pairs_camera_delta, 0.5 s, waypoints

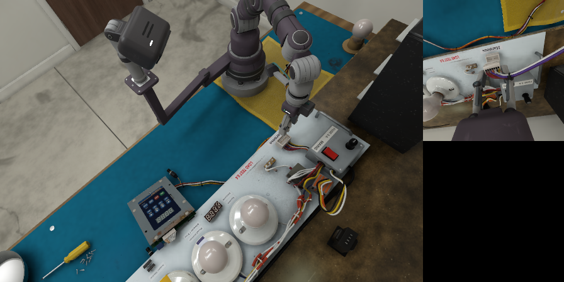R 187 -40 599, 13 45 89, 68 -69 25, 31. Camera 1575, -12 -45 -89

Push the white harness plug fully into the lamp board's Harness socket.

position x=+3 y=+7 z=+11 rotation rx=+0.2 ry=+0.4 rz=+0.7 grip=-11
